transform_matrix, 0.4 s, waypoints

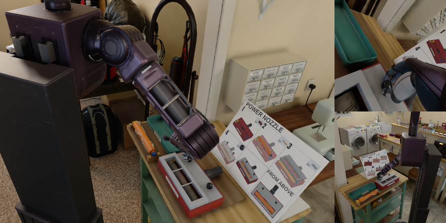R 322 -312 72, 0 0 -100, 94 -33 0, 14, tips 12 25 104, 23 50 104, 4 54 105, -8 34 52, -17 33 47. Base. Camera -481 -496 854, 78 29 -56, 37 -93 4
matrix: 0.329 0.944 0.002 0.322 0.944 -0.329 -0.001 -0.312 -0.001 0.002 -1.000 0.072; gripper: 0.014; thumb: 0.012 0.025 0.104; index: 0.023 0.050 0.104; middle: 0.004 0.054 0.105; ring: -0.008 0.034 0.052; little: -0.017 0.033 0.047
base: 0.000 0.000 0.000

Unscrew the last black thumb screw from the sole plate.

matrix: -0.570 0.821 0.001 0.322 0.821 0.570 0.005 -0.312 0.004 0.003 -1.000 0.072; gripper: 0.001; thumb: 0.014 0.038 0.100; index: 0.019 0.045 0.103; middle: 0.005 0.046 0.102; ring: -0.008 0.034 0.049; little: -0.017 0.033 0.045
